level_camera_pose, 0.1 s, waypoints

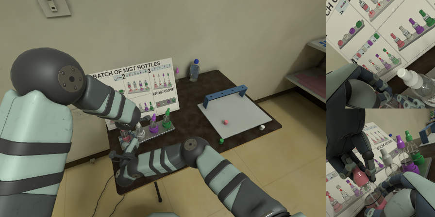R -182 606 366, -64 24 73, 75 0 66, 27, tips 14 20 104, 20 60 105, 6 59 105, -9 36 47. L -174 567 386, -1 100 1, 58 1 -82, 0, tips 15 -34 104, 20 -41 105, 5 -49 105, -9 -36 49. Base. Head 0 48. Camera 661, 0 75 67, 100 0 0
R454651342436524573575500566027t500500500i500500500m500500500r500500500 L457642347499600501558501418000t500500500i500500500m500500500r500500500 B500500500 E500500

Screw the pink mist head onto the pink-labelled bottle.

R455651341436525573575500566013t500524492i499487497m500490497 L457642346499600501558501418001t498495498i499504498m500502499r500501501 E498499
